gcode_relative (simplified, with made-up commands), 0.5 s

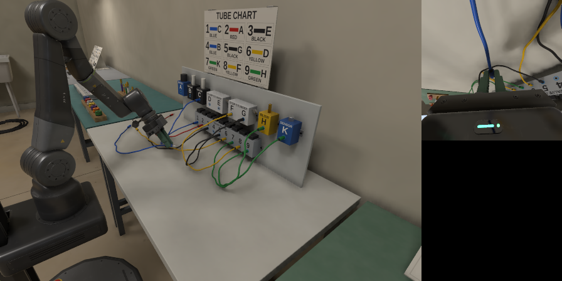R 484 -4 960, 37 -44 -82, 76 64 0, 11. Base. Camera 107 -821 1422, 53 72 -45, 81 -59 1

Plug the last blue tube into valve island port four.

G91 G1 X73.0 Y43.6 Z-2.2 A0.0 B-0.2 C15.7 S0.0
